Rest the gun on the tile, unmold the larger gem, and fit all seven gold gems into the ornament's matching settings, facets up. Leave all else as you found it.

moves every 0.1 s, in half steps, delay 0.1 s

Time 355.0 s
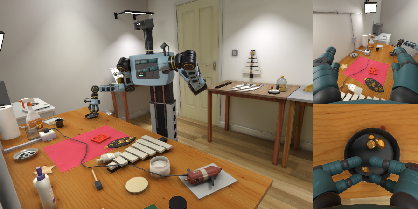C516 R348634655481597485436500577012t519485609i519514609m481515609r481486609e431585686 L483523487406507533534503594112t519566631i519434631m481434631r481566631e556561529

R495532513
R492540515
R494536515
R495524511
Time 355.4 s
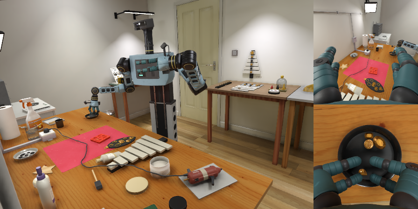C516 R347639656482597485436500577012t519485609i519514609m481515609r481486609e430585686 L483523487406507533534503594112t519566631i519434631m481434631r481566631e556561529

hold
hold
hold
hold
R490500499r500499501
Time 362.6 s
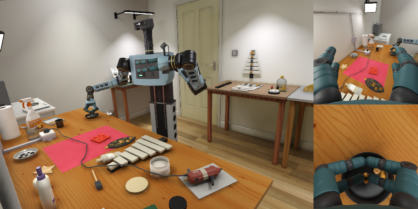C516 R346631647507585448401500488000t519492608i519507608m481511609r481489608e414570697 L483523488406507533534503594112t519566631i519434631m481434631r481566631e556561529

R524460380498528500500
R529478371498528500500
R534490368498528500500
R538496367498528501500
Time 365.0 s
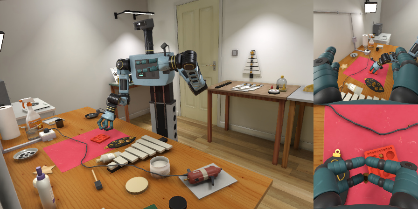C516 R406625529459585466435499576000t519492608i519507608m481511609r481489608e428598622 L483523487406507533534503594112t519566631i519434631m481434631r481566631e556561529

R555546454498516500500e500476444
R534538472498512500500e491482461
R516524487e491488479
hold
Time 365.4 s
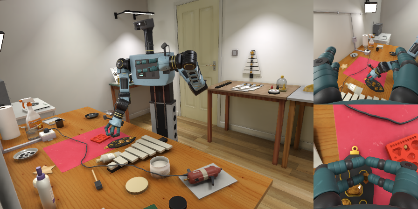C516 R417632519455584471444499583000t519492608i519507608m481511609r481489608e431594611 L483523487406507533534503594112t519566631i519434631m481434631r481566631e556561529

hold
hold
hold
hold
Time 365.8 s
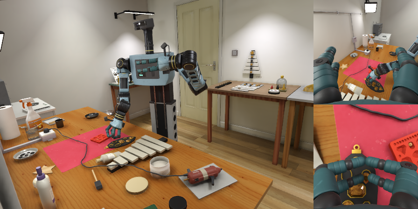C516 R418633519455585471445499583000t519492608i519507608m481511609r481489608e430593611 L483523487406507533534503594112t519566631i519434631m481434631r481566631e556561529

hold
hold
R499500504
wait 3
R499512504500502498500
R499524506
R499530506
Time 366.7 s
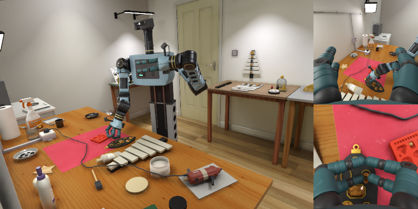C516 R417635519456585471445500583000t519492608i519507608m481511609r481489608e430593611 L483523487406507533534503594112t519566631i519434631m481434631r481566631e556561529

R499528504
R499518504
hold
hold
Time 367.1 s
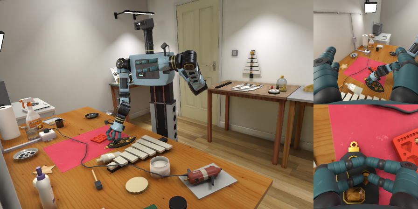C516 R417639519456585471445500584000t519492608i519507608m481511609r481489608e430594611 L483523487406507533534503594112t519566631i519434631m481434631r481566631e556561529

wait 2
Ri500501500
Rt500497501i500504501m500501500r500499500
Rt500493501i500507501m500503500r500496500
Rt500493501i500508501m500504500r500496501
hold
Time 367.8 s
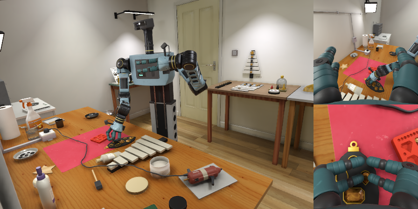C516 R417639520456585471445500584005t519489609i519510609m481512609r481488608e430594611 L483523487406507533534503594112t519566631i519434631m481434631r481566631e556561529

Ri500503500
Rr500499500
hold
R500498502
hold
R500490502
R500474502
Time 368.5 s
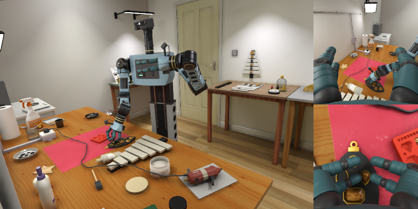C516 R417639519456585471445500584015t519485609i519515609m481515609r481485609e430594611 L483523487406507533534503594112t519566631i519434631m481434631r481566631e556561529

R500462502
R500458502
R500466502
R500478502
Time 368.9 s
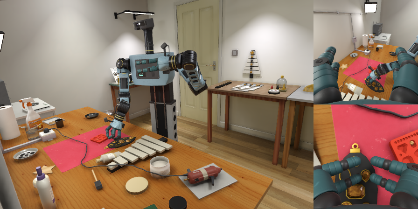C516 R417634519456585471445500584015t519485609i519515609m481515609r481485609e430594611 L483523487406507533534503594112t519566631i519434631m481434631r481566631e556561529

hold
hold
hold
hold
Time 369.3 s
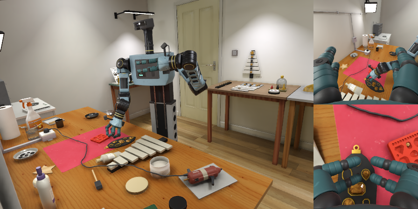C516 R417632519456585471445500584015t519485609i519515609m481515609r481485609e431593611 L483523487406507533534503594112t519566631i519434631m481434631r481566631e556561529

Re486500498
Re470498495
Re458494493
hold
hold
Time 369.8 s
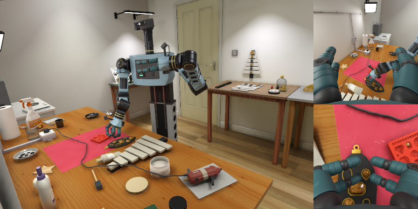C516 R418632519456585471445500584015t519485609i519515609m481515609r481485609e427593610 L483523487406507533534503594112t519566631i519434631m481434631r481566631e556561529

hold
hold
hold
B502507500
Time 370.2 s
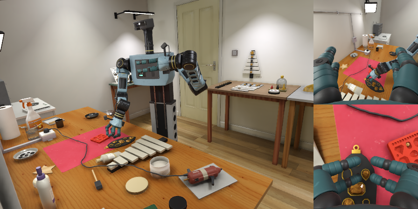C516 R417632519456585471445500584015t519485609i519515609m481515609r481485609e425593610 L483523487406507533534503594112t519566631i519434631m481434631r481566631e556561529

B507519500
B512531500
B514536500
B512531500
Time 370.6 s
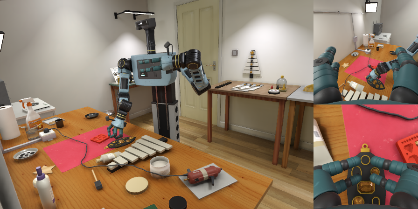C516 R423632513456585471445500584015t519485609i519516609m481515609r481485609e430593604 L489522481406507533534503594112t519566631i519434631m481434631r481566631e561561524

B507517500
R493496513498500500500
hold
hold
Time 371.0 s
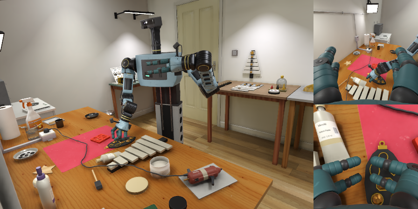C516 R429632507456585471445500584015t519485609i519515609m481515609r481485609e436593598 L495523474406507533534503594112t519566631i519434631m481434631r481566631e567561517

R502500499
hold
hold
hold
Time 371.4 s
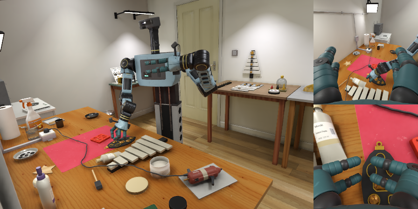C516 R428632507456585471445500584015t519485609i519515609m481515609r481485609e436593598 L495523475406507533534502594112t519566631i519434631m481434631r481566631e567561517

hold
hold
hold
hold
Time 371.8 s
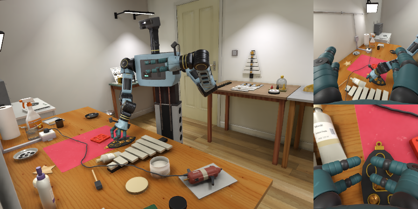C516 R428632508456585471445500584015t519485609i519515609m481515609r481485609e436593598 L494523475406507533534503594112t519566631i519434631m481434631r481566631e567561517

R482482520500494500500t500499500i500501500m500501500r500499500
R462464542500490498500
R437456569500484498500
R422460587502480499500e433518584
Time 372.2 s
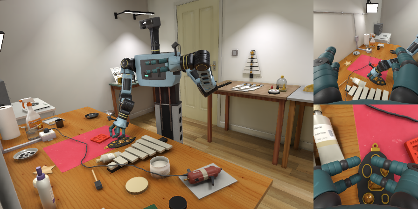C516 R425628511457585470442500582016t519484609i519516609m481516609r481484609e434594601 L494523475406507533534503594112t519566631i519434631m481434631r481566631e567561517

R411474599502476499500
R407486606502476499500
R404496610502476499500
R405498612502476499500e431484625
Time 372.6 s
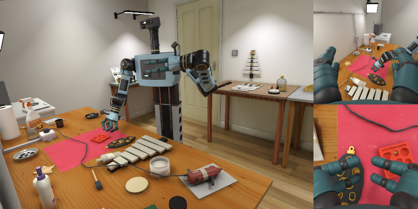C516 R411624526463586465432501573016t519484609i519516609m481516609r481484609e423597617 L494523475406507533534503594112t519566631i519434631m481434631r481566631e567561517

R407500613504476499500e430470627
R409498613504476499500
R411500615504476499500
R413498616504476499500
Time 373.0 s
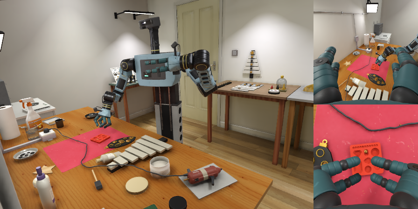C516 R395624545469587461422500563016t519484609i519516609m481516609r481484609e411593638 L494523475406507533534503594112t519566631i519434631m481434631r481566631e567561517

R415498616502476499500
R417498615502476499500
R421498616502476499500
R421498616504476499500
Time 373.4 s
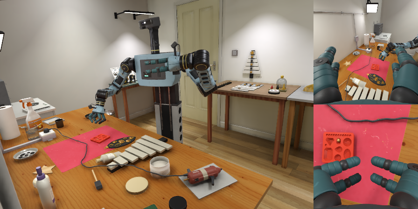C516 R381624564476588459414501551016t519484609i519516609m481516609r481484609e405581660 L494523475406507533534503594112t519566631i519434631m481434631r481566631e567561517

R422498618504476501500
R422498620504476501500
R423498623504478501500e537458559
R425500623504478501500e545482542
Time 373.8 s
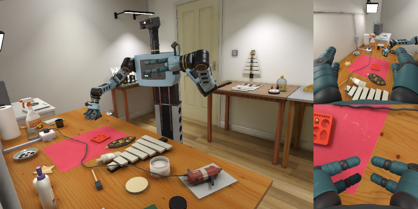C516 R368624583483589457408501538016t519484609i519516609m481516609r481484609e407569676 L494523475406507533534503594112t519566631i519434631m481434631r481566631e567561517

R427500626504478499500e551506527
R429502626504478499500e547522512
R432502627504476499500e536522503
R434504628504476499500e518510503
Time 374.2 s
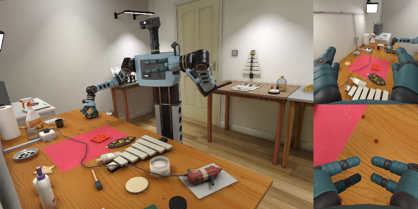C516 R356624603489589457403500526016t519484609i519516609m481516609r481484609e415568682 L494523475406507533534503594112t519566631i519434631m481434631r481566631e567561517

R438504629504476499500
R438504629504476499500
R441506627504476499500
R443512626504478499500
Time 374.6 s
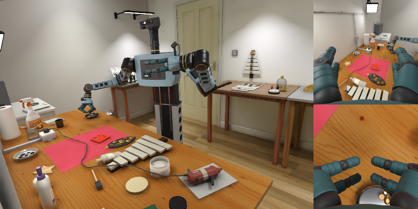C516 R345624624495590457401500511016t519484609i519516609m481516609r481484609e416568682 L494523475406507533534503594112t519566631i519434631m481434631r481566631e567561517

R449528617504478499500
R459544603504480499500
R469548581504484499500
R481542559504488499500
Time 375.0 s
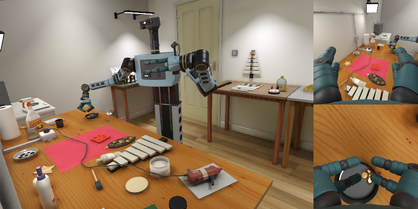C516 R336629643501591458400500499016t519484609i519516609m481516609r481484609e411566681 L494523475406507533534503594112t519566631i519434631m481434631r481566631e567561517

R489528534
hold
hold
R504502501502500500500
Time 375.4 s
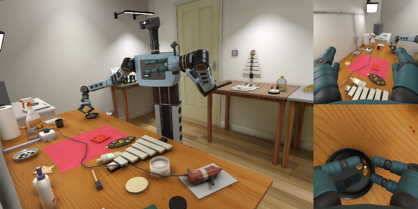C516 R334633649503591459400500495016t519484609i519516609m481516609r481484609e407566678 L494523475406507533534503594112t519566631i519434631m481434631r481566631e567561517

R504500501
hold
R508508500
R516522500
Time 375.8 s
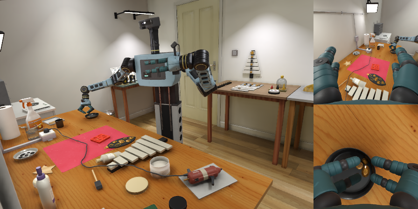C516 R334633649503591459400500495016t519484609i519516609m481516609r481484609e407566678 L494523475406507533534503594112t519566631i519434631m481434631r481566631e567561517

R523534500
R525536500500500502500
R520528501
R512516501
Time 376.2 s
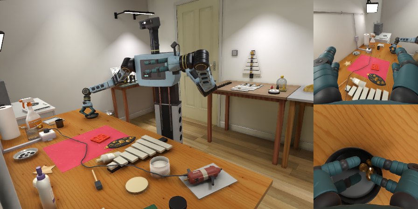C516 R337639649502591459400500495016t519484609i519516609m481516609r481484609e409568678 L494523475406507533534503594112t519566631i519434631m481434631r481566631e567561517

hold
hold
Rm500501501
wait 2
R511500507
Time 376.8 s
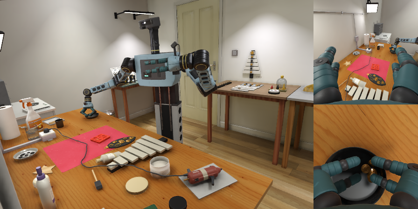C516 R338640649502591459400499495016t519484609i519516609m481516608r481484609e410569678 L494523475406507533534503594112t519566631i519434631m481434631r481566631e567561517

R517500513m500502502
R526500519
R529500522
R529500522e524492519
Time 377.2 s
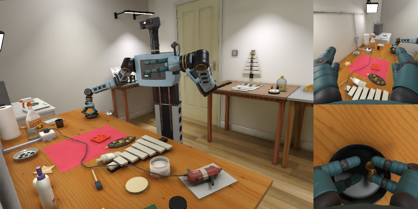C516 R341640651502591460400499495016t519484609i519516609m481516609r481484609e413569680 L494523475406507533534503594112t519566631i519434631m481434631r481566631e567561517

R526502521e521492516
R519502515
R510500509
R503494503500502500500
